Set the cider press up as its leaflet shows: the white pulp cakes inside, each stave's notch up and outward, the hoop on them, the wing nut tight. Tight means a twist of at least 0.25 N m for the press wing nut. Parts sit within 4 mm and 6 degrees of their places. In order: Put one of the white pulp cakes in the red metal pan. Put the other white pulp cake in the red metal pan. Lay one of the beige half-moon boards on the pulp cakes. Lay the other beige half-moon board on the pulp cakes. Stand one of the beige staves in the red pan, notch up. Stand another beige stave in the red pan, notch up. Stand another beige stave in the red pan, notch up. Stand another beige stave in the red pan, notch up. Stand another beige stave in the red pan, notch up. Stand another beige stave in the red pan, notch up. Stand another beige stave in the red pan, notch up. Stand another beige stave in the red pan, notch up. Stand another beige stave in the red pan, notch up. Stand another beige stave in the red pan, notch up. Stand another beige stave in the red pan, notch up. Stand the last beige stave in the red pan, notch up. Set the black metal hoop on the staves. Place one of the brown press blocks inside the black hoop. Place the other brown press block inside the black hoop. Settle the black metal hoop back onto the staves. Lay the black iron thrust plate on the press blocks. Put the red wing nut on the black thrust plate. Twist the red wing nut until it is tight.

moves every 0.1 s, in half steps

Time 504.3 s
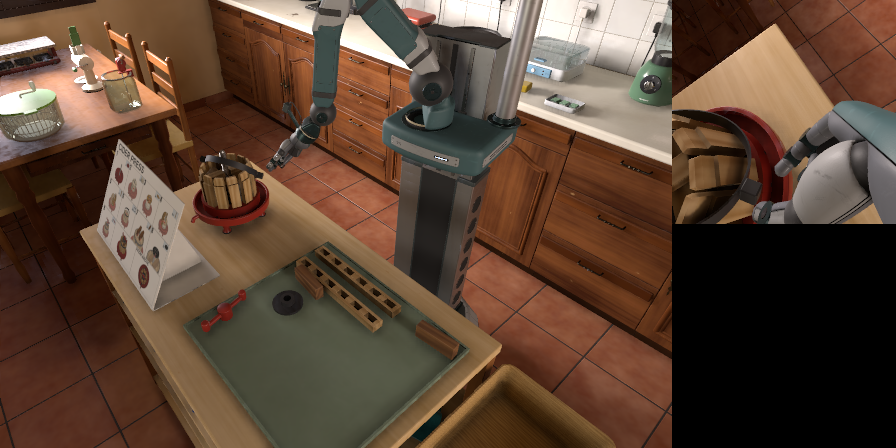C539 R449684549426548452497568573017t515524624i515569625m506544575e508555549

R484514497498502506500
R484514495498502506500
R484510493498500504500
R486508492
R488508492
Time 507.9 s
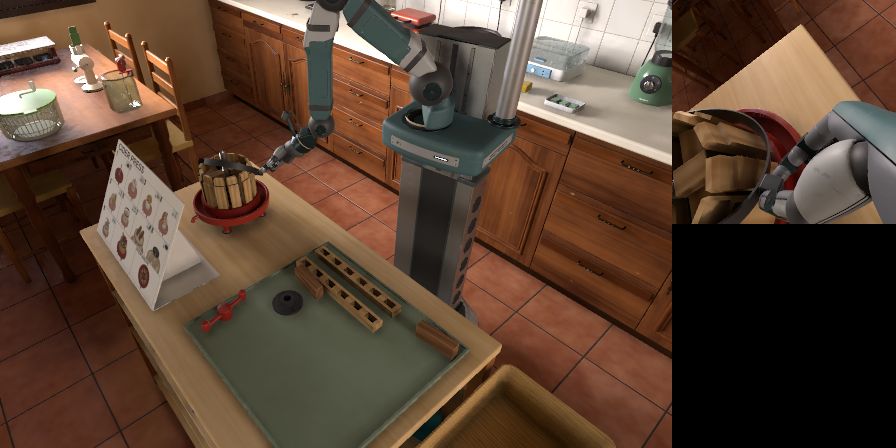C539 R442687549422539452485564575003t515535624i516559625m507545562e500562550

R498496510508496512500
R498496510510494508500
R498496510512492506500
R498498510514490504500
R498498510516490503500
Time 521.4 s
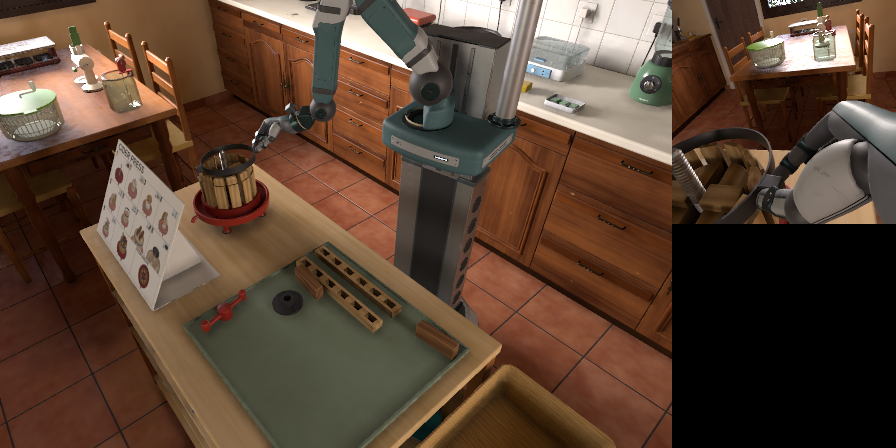C539 R439671556435562456445501583003t517535624i516559625m507545562e509554554

hold
hold
hold
R498498502502498498500t503527488i505475489
R498498504504498496500
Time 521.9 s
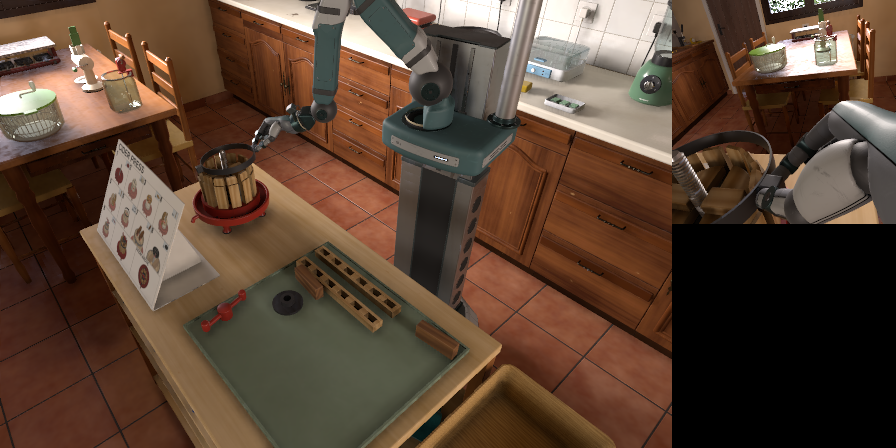C539 R439670557434562457444499583002t518535624i516559625m507545562e508555554

R498498506506498496500
R496498508508496494500
R496496508508496492500
R498496508508496492500
R498496506506496494500
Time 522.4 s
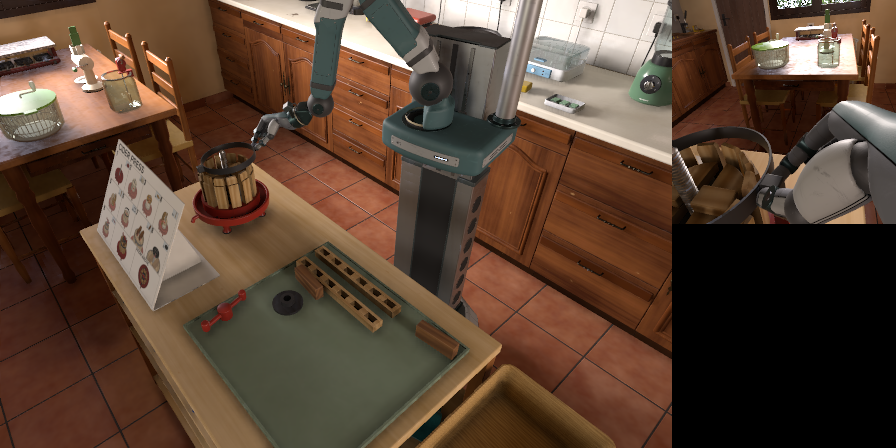C539 R439670558440569459441497581002t518535624i516560625m507545562e511552554

R498498506506496496500
R498498504
R500498502500500500500t502526488i505474488
hold
hold
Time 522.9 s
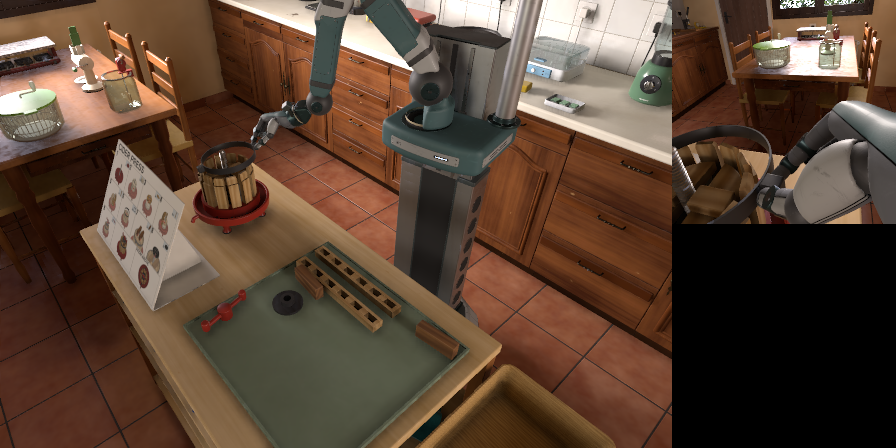C539 R439670559441570460441497581002t517536624i516560625m507545562e512552554

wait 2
R500500502
R500500504
hold
R500500500500500500500
Rt501526488i505473487
hold
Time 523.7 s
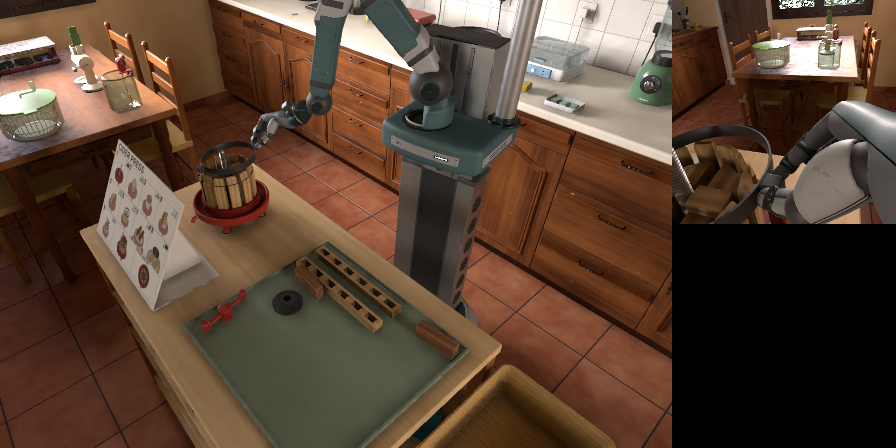C539 R439670559441570460441496581002t517536624i516560625m507545562e512552554

hold
R502498500502500504500
R502498500502500508500
R502498500502500510500
R502496500502500510500
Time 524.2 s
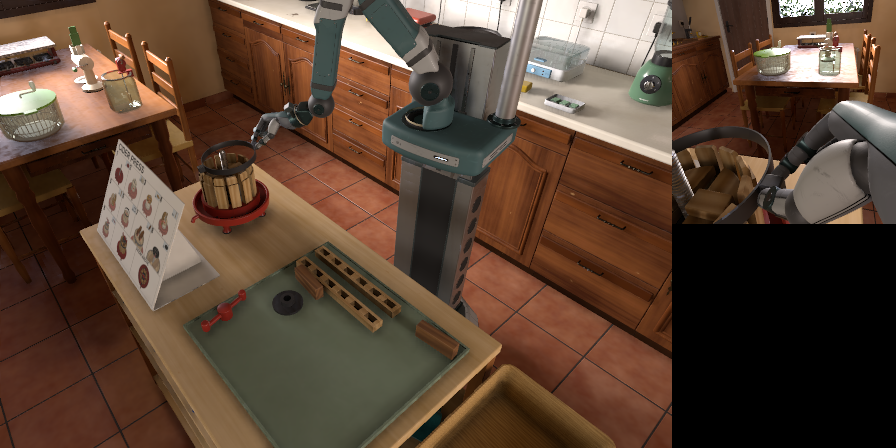C539 R439670559438568461441493580002t517536624i516560625m507545562e511553554

R500496500502500510500
hold
hold
R500498498
R500496496498500500500
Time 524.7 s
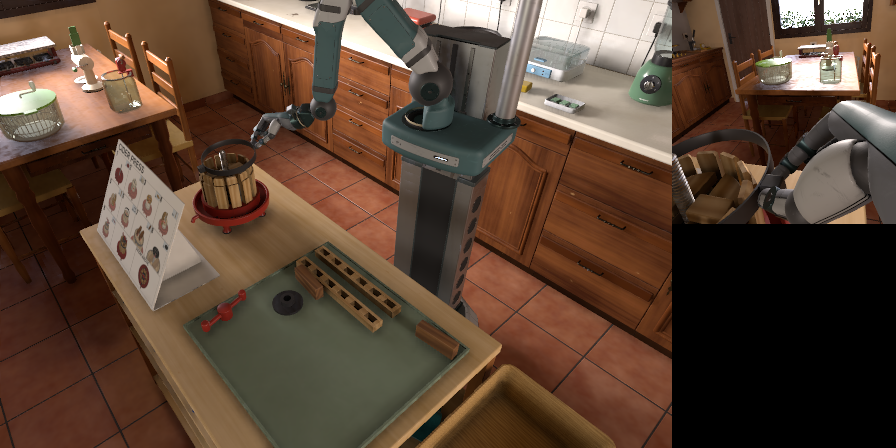C539 R439669559435566461441489580002t516536624i516560625m507545562e509554555

R500494494
R500494494498500498500
R498494494498500500500
R496496492498500502500
R496498492496500502500
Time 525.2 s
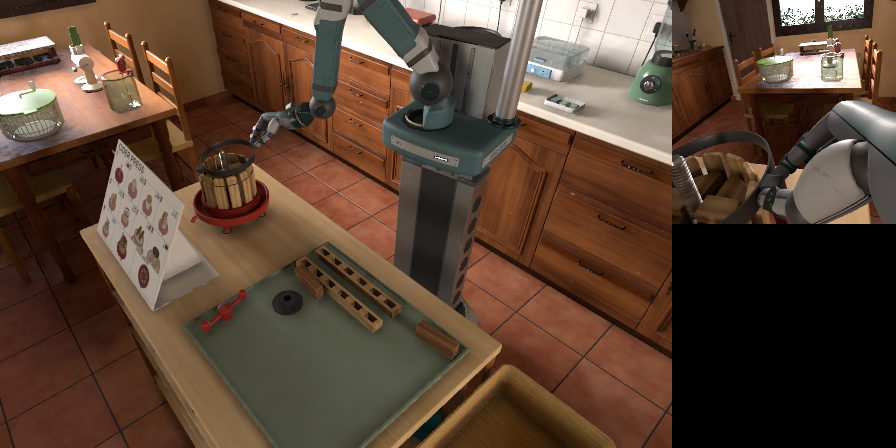C539 R438668558435565460441491580002t516536624i516560625m507545562e510553554

R498498492496500504500
R498498492t501525489
R498498494
R498500496
hold
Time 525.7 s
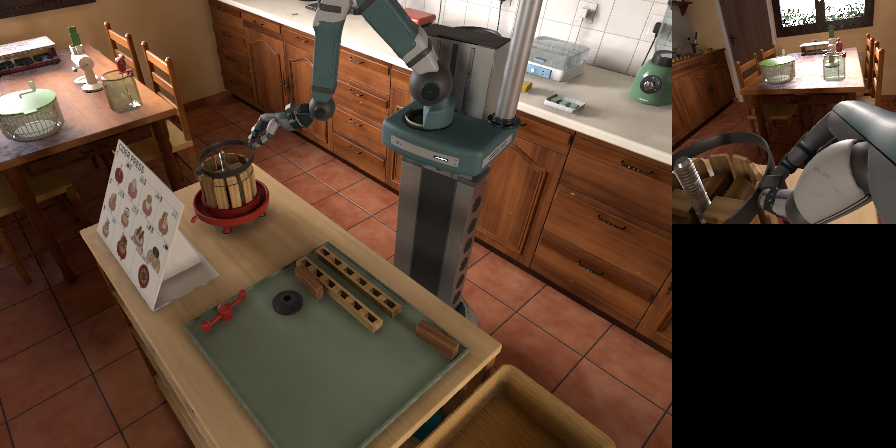C539 R437668557434563459441491580002t516536624i516560625m507545562e510554553

R500500498500500502500
hold
hold
R500500498498500498500
R498502496498500496500
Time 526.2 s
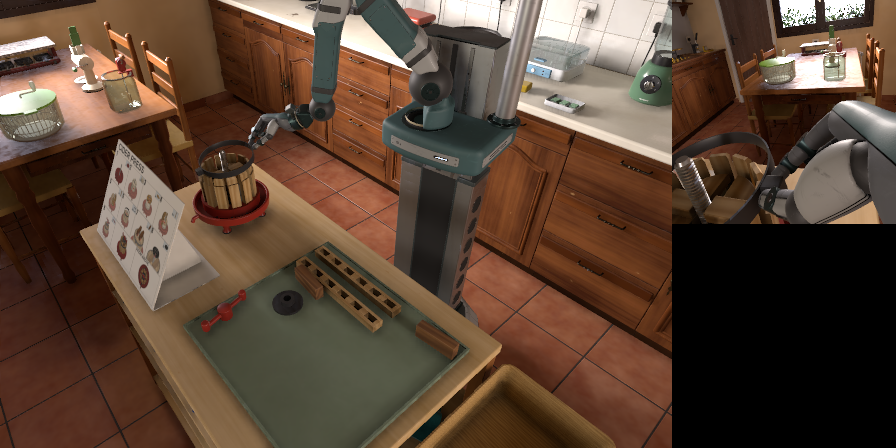C539 R437668556434563459441492581002t516536624i516560625m507545562e509554553

R496504496498500494500
R496508498498500494500
R498512498498500494500
R500514498
R500514500500500496500
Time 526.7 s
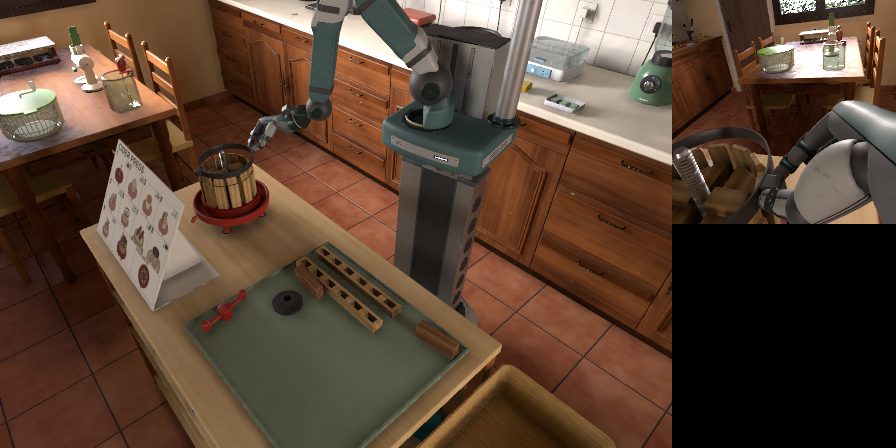C539 R437671556438566457441496581002t516536624i516560625m507545562e508554553

R500514500500500496500
R500514500498500496500
R500514498498500496500
R500514498500500496500
R500514500500500494500
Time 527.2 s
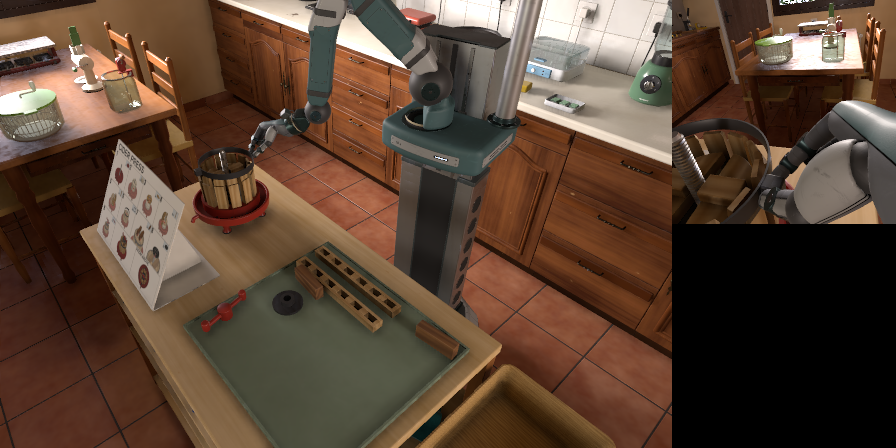C539 R437675556440567457441499581002t515535624i516560625m507545562e506556553

R500512500
R500508500500500498500
R500504500500500498500
hold
hold
R498500498
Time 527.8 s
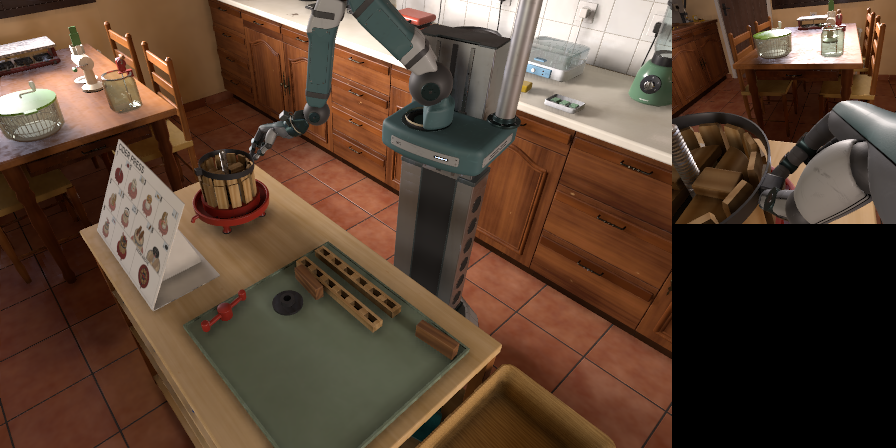C539 R437677556442569457441501581002t515535624i516560625m507545562e505557554

R496500496
R494500496500498498500
R494502496502498498500
R494502496
R494502496500498498500
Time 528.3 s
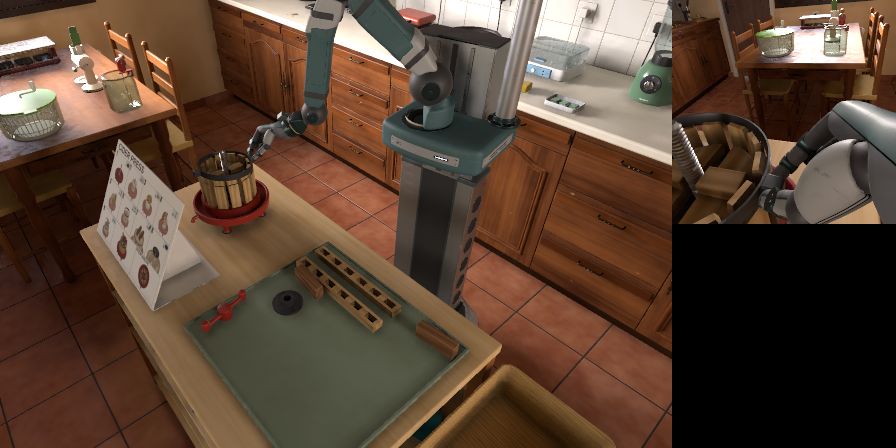C539 R435678555443569456440501580002t515535624i516560625m507545562e505558553

hold
R498500498
hold
hold
hold
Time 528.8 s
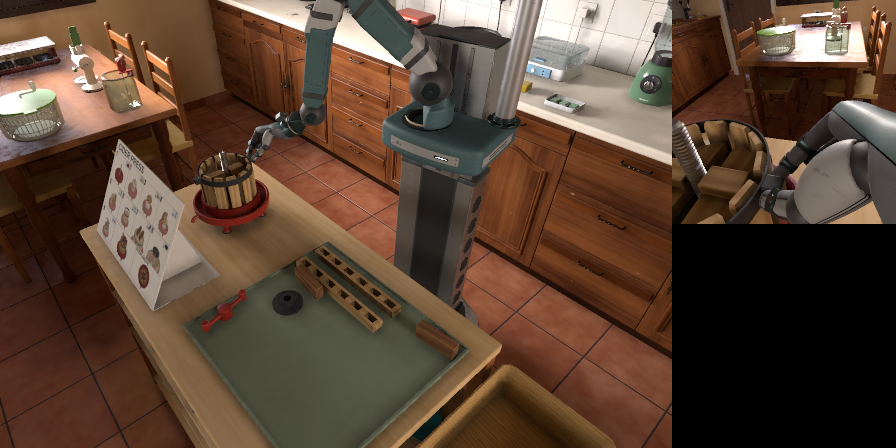C539 R435678555443570456440501580002t515535624i516560625m507545562e505558553

R498500502
R498504502500500502500
R500504502
R500504504498502502500
Rt504525489
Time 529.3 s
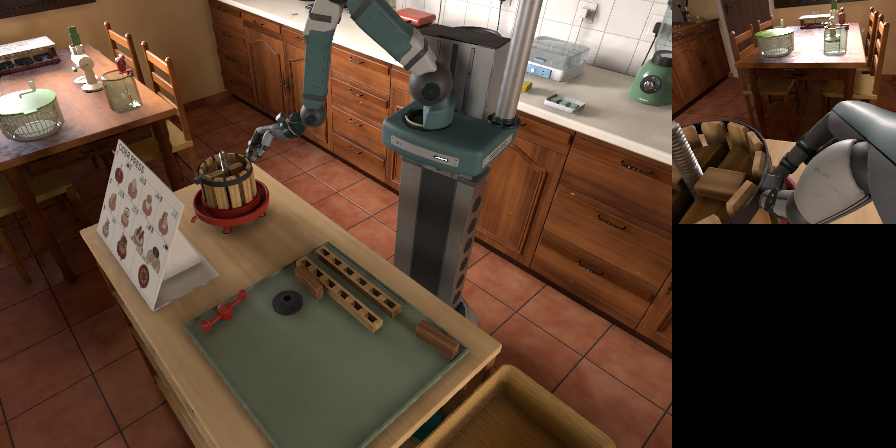C539 R434679556442569456441501580002t515535624i516560625m507545562e504559554

R500500500500500500500
hold
hold
R500502500t503520492i504479491
Rt501507498i501493498
Rt499499500i498501500
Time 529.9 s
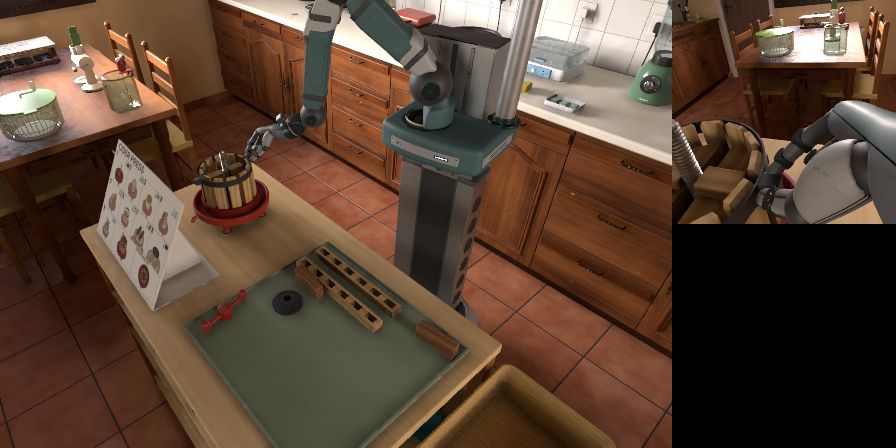C539 R434679556442569456441501580003t518535624i522560625m507545562e503559554

Rt497497500i494503500
Rt499495500i498505500
Rt499490500i498509500m500499505
Rt500492500m500498507
Ri499503500m500499508
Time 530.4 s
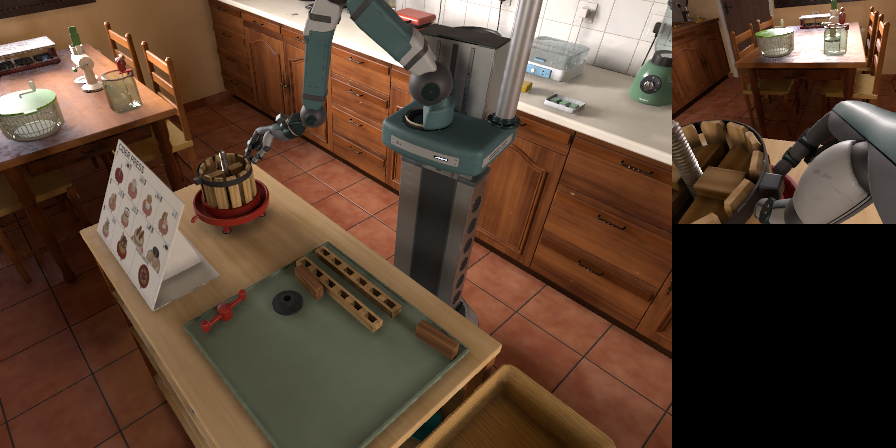C539 R434679556442569456440501580016t515526624i515569626m507544567e503559554

R500498500m500500506
R504488504m500500505
R510478508500502500500m500500502
R514468512500504500500m500500502
R518462511
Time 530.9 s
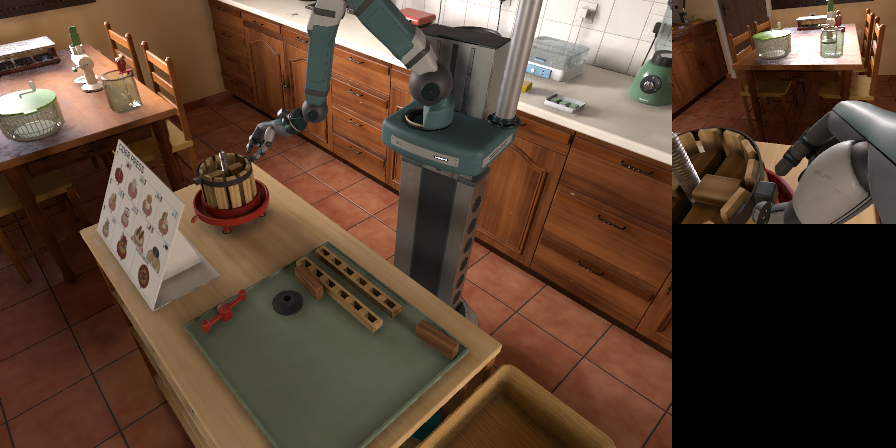C539 R436675557442569457442501581018t515524624i515569626m507543573e507555554

R514464510500502500500
R512474508500502500500
R506486506
hold
hold
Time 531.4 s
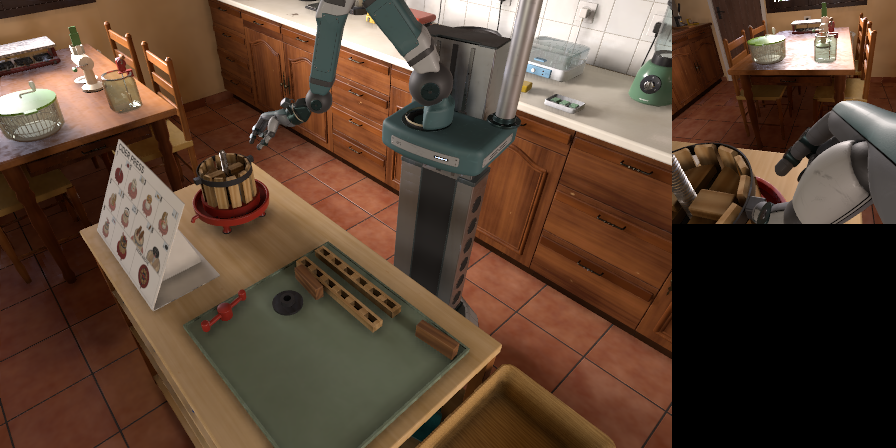C539 R439669559441569458443501582018t515524624i515569626m507543574e514551554

hold
R500500486500496500500t500495501i500505500
R499500468500492500500
R500500436502484498500
R503498404502476496500
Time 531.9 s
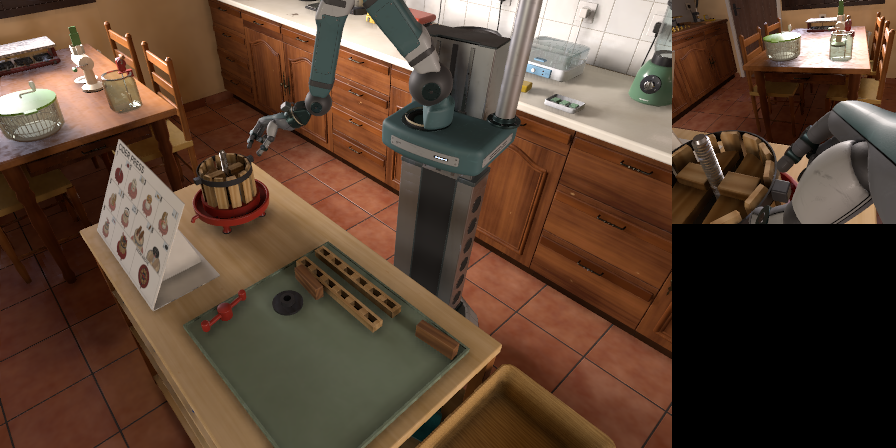C539 R439669549446570454436501577024t515520625i515574626m507543574e513550551

R508498380504470496500
R516498365504466496500
R524498359504464496500
R532498359504462498500
R542500361504462498500
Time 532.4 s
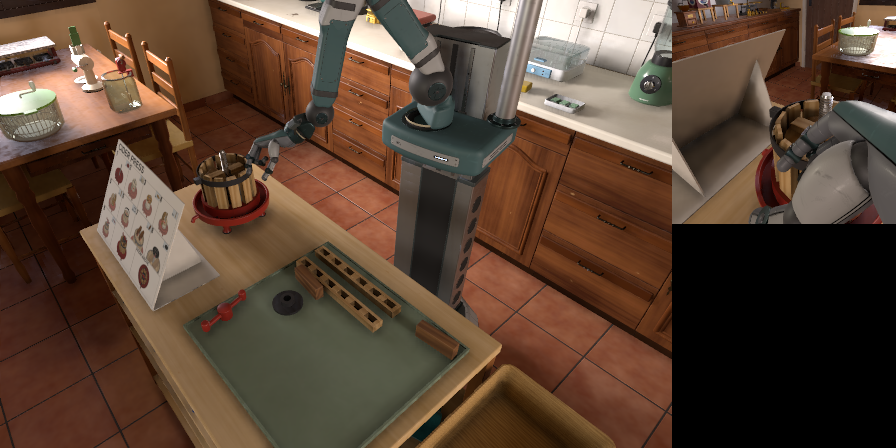C539 R446669513465574443415500552025t515519625i515574626m507543574e516548537

R552500364504462496500
R560498366504462498500
R566498370504462498500
R574498376504462498500
R582498381504462498500
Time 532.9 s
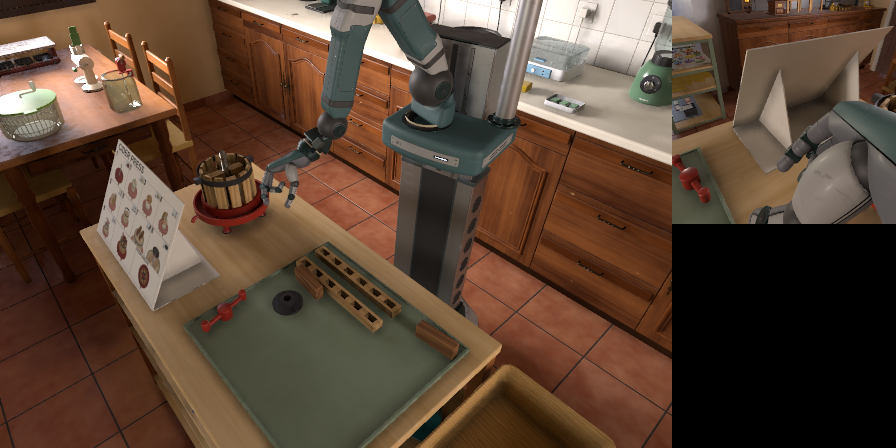C539 R463669480487578438402500520025t515519625i515574626m507543574e523547524

R589498389504462498500
R595500395504462500500
R599504399504462500500
R601508403504462500500
R599522407504464500500
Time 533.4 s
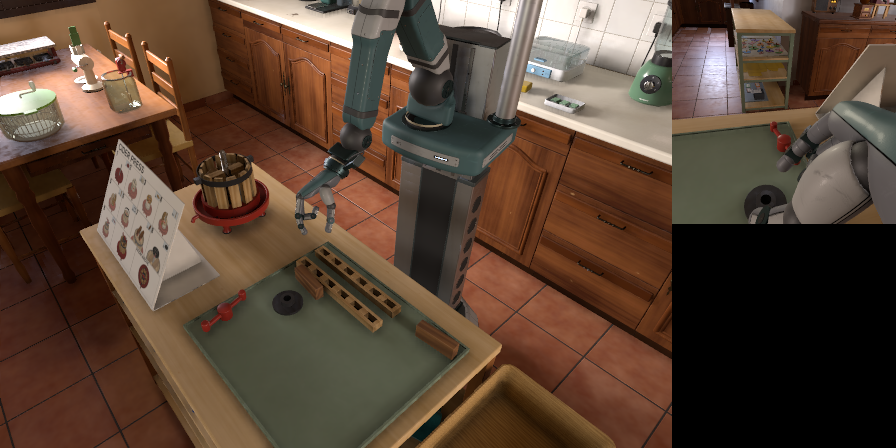C539 R486670457506580441401500489025t515519625i515574626m507543574e532546513

R597536409504464500500
R595548409504464500500
R595556411504466500500
R599560417504466500500
R604560423504466502500
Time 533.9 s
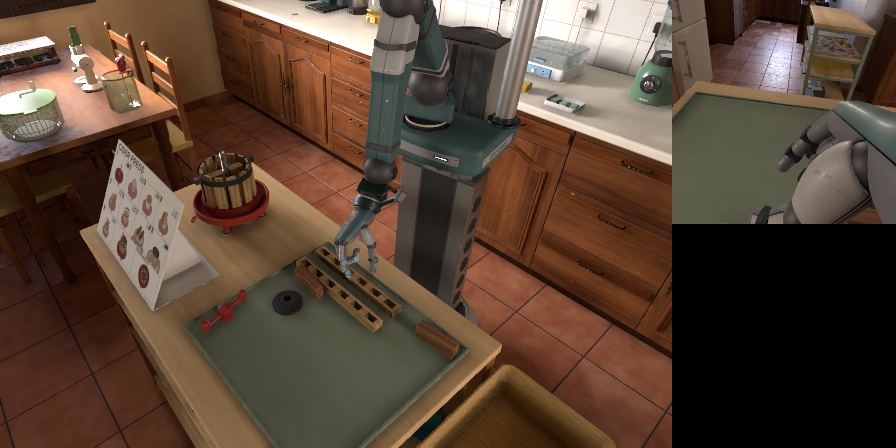C539 R514685432524584451410500456025t515519625i515574626m507543574e535556494

R610560429504466502500
R612560434502466502500
R612558440502468502500
R606554449502470502500
R583540465502478502500
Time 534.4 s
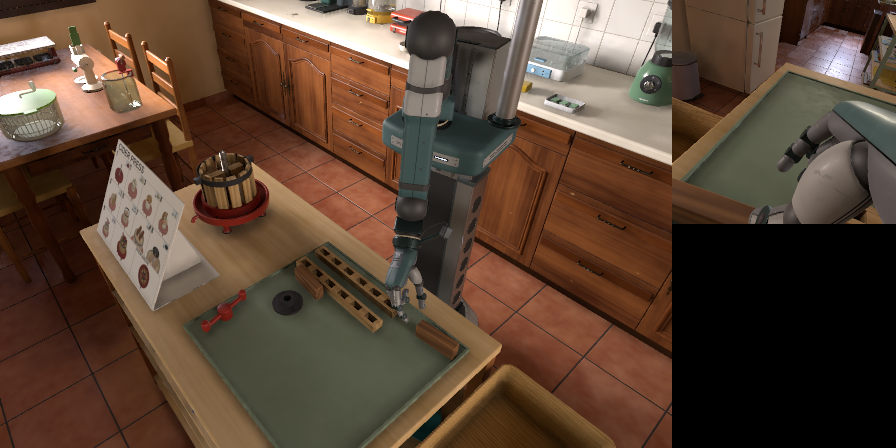C539 R542700417535586463427500432025t515519625i515574626m507543574e546569477

R557524478500486500500
R530512489
R512504496500498500500
R504500500
hold
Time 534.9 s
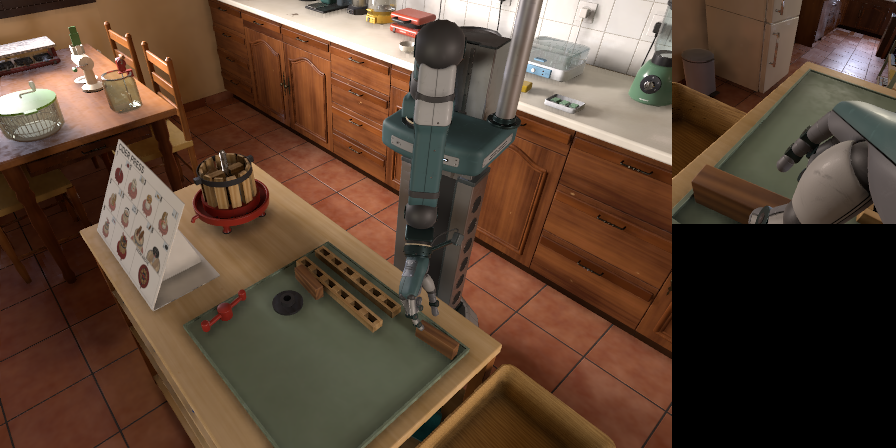C539 R548703415536586464430500429025t515519625i515574626m507543574e550573474

R500502500
R500514502
R500528502
R500538502
R500536500
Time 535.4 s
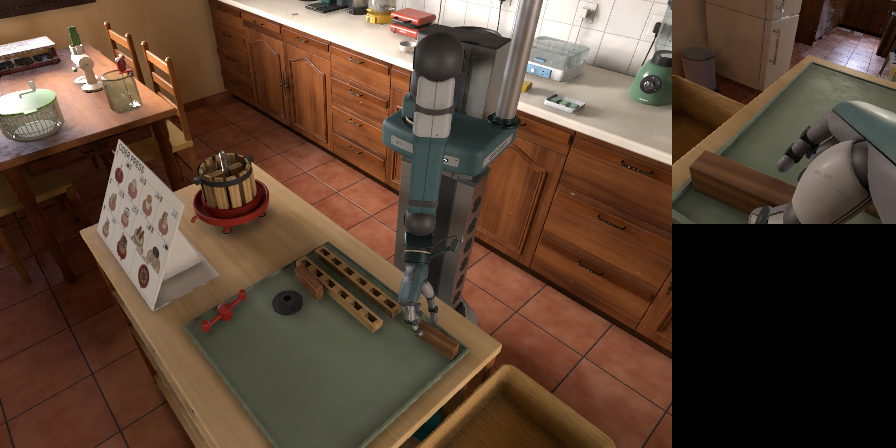C539 R548708416536586464430500429025t515519625i515574626m507543574e549577471

R500522502
hold
R500500500
Rt500508500i500495500
hold
Ri500494500
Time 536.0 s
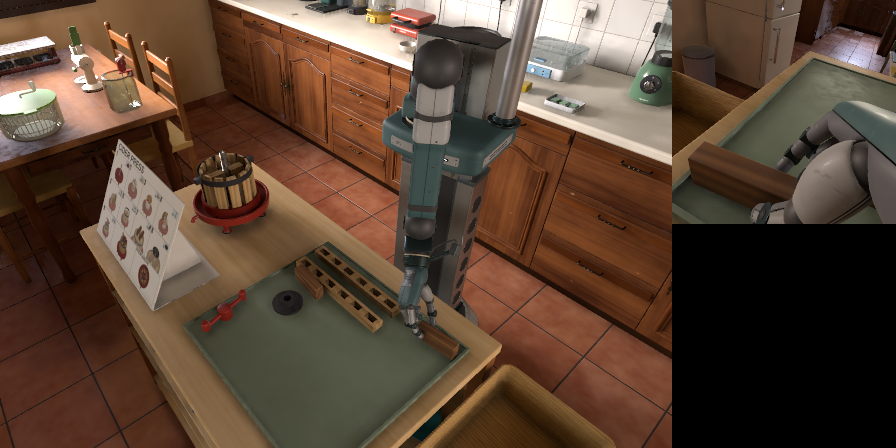C539 R548711416536586464430500429018t515525625i515571626m507543574e549580469

Rt500506500i500494500
Rt500505500i500494500
Rt500505500i500494500
Rt500502499i500498499
Rt500507498i501493498m500500499
Rt501512496i502488496m500500497
Rt501515495i502485495
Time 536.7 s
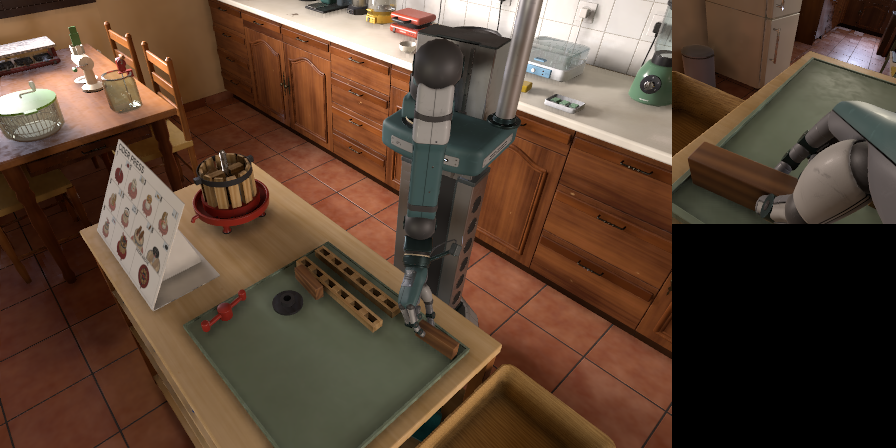C539 R548711416536586464430500429009t515531624i516565625m507544572e549580469

Ri502486496m500500497
Rm500500497
Rm500500497
Ri502486496m500500497
hold
R500498500m500500497
R500488500
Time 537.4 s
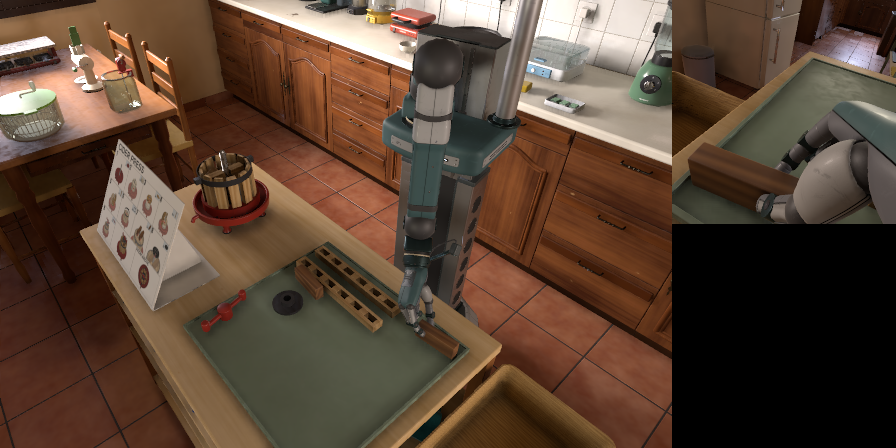C539 R548711416536586464430500429008t515531624i515565625m507544566e549580469

R498476502m500500497
R492456506500502500500
R484436512500504500500
R467420523500508500500m500501498
R449412536500514500500
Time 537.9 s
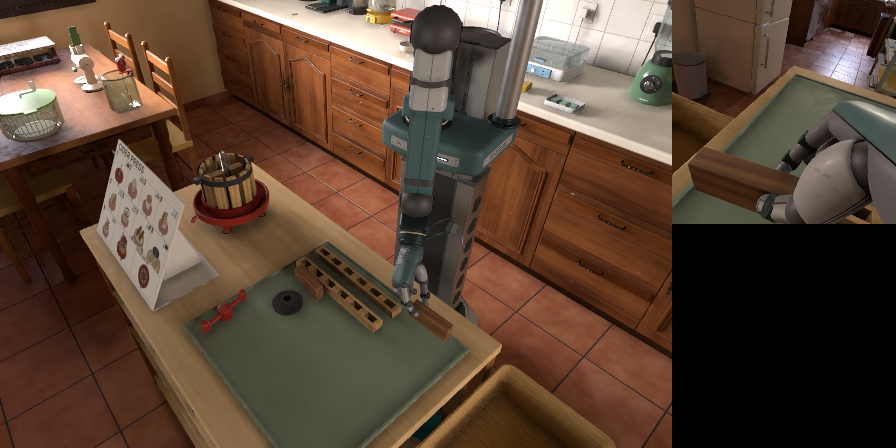C539 R542694420534586462427500432008t515531624i515565625m507544563e548567478

R435406548500518500500
R432402556500520500500
R432400560500520500500
R434402562502520500500
R436404564502520500500
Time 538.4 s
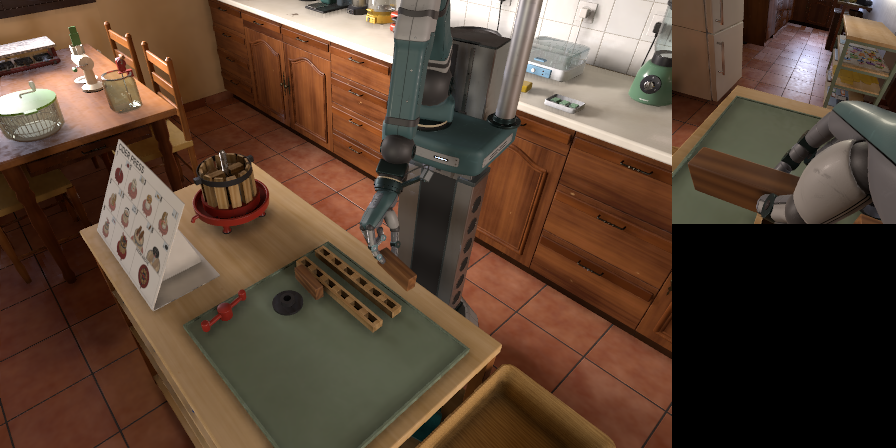C539 R526670433528586457416500445009t515531624i515565625m507545563e546545505

R434406564502522500500
R426422560500524500500
R414442555500526500500
R395466549502528500500
R382486550502530502500
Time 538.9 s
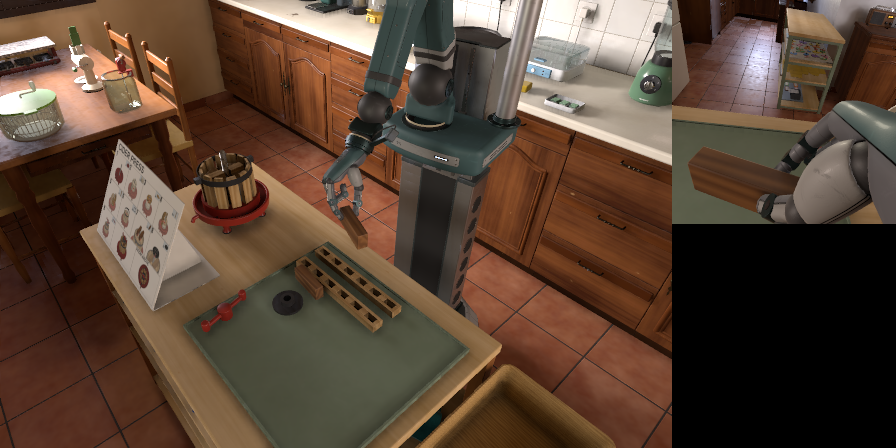C539 R502652449516586451405501469009t515531624i515565625m507545562e551537528

R374496556500532502500
R372500564500534500500
R374500572500534500500
R377500582502532502500
R381502594502532502500
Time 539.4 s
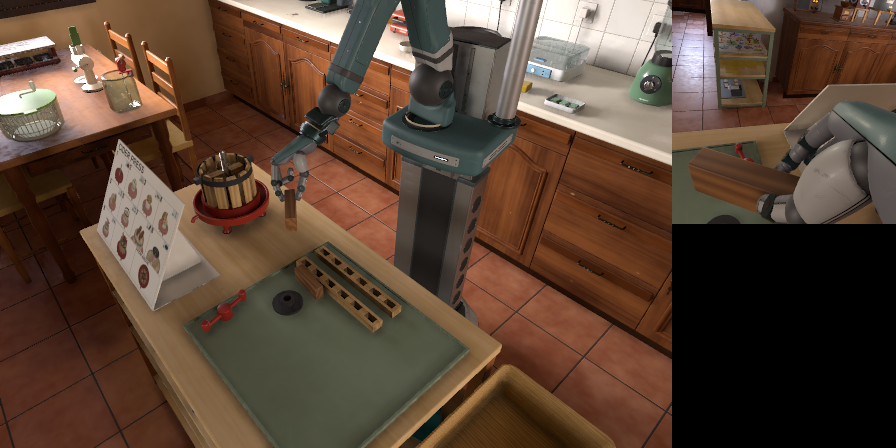C539 R469651467501586449400501498009t515531624i515565625m507545562e542538528

R385500602500534502500
R389500612500534502500
R396500619502534502500
R404502629502534502500
R410500635502534502500
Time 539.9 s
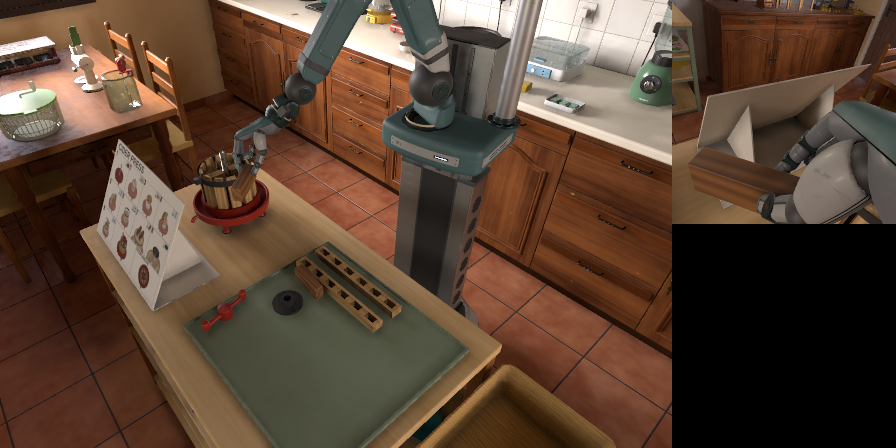C539 R441651497486586451404500529009t515531624i515565625m507545562e533540533

R418500643502534500500
R427502648500534500500
R437502656500534502500
R445500662502534502500
R457500667502534502500t502513496
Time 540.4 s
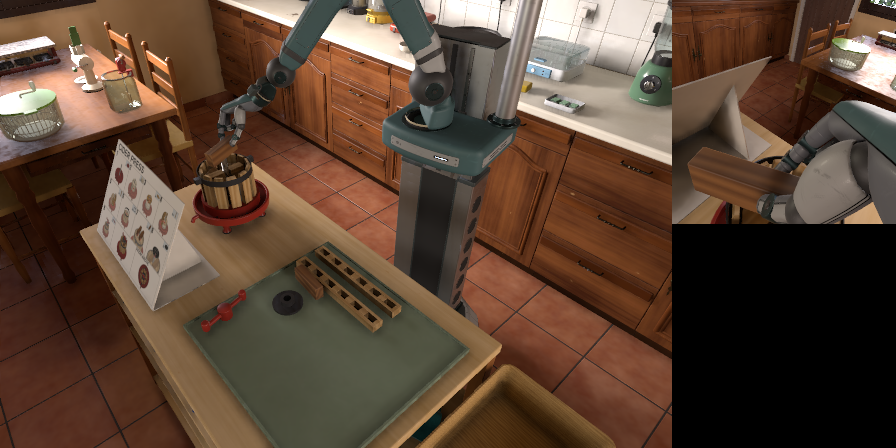C539 R424651536471586458418501557009t515531624i515565625m507545562e525543543

R467502671502534500500
R477502675502534500500
R488500678502534502500
R502502680502534500500
R512502682502534500500
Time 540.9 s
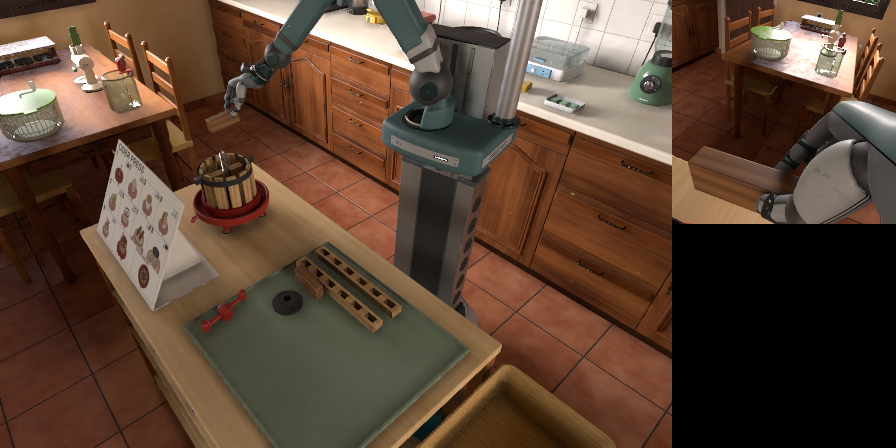C539 R419651582460586468439501579009t515531624i515565625m507545562e521546556

R524500683502534500500
R536500683502534500500
R550502681502534500500
R562502680502534500500
R574502678502534500500
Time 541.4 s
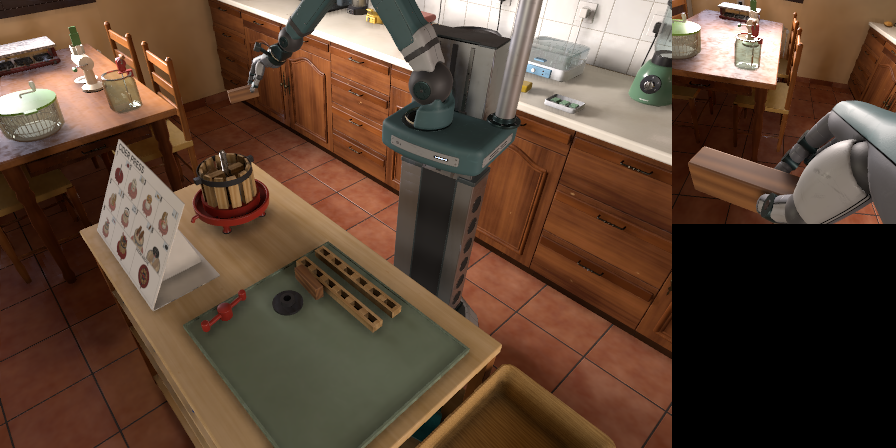C539 R431651629452586482466501594009t515531624i515565625m507545562e522550571

R583500671502534500500
R587500655502530500500
R582502633502526500500
R561502594502518500500
R538502555502512500500
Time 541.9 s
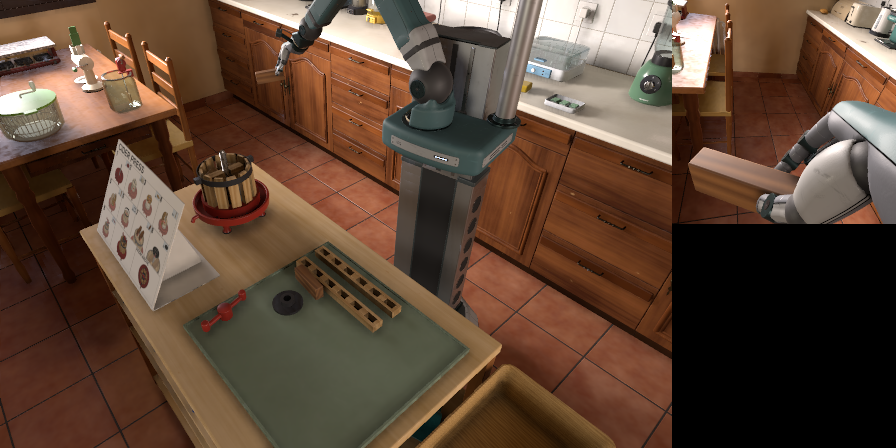C539 R449651662449586494488500599009t515531624i515565625m507545562e527553584

R521500527
hold
hold
hold
B499500501
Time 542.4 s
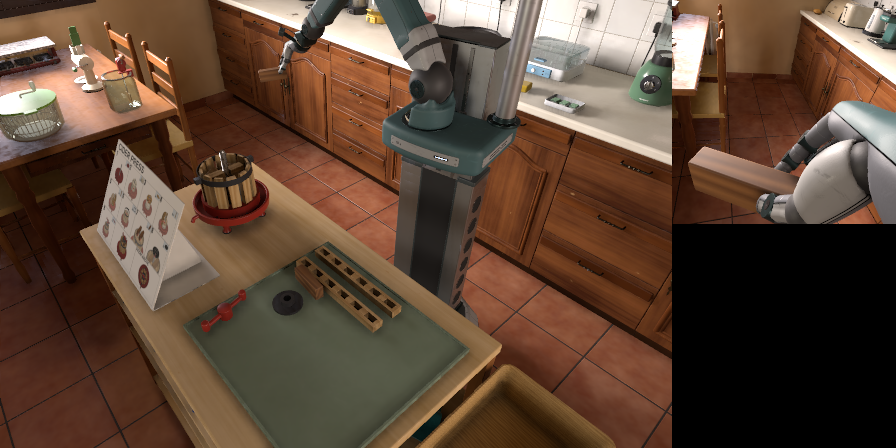C539 R450651664449586495490500599009t515531624i515565625m507545562e528554585

B493500508
B482500521
R502500502 B470499536
R502500502 B458498549
B449497559
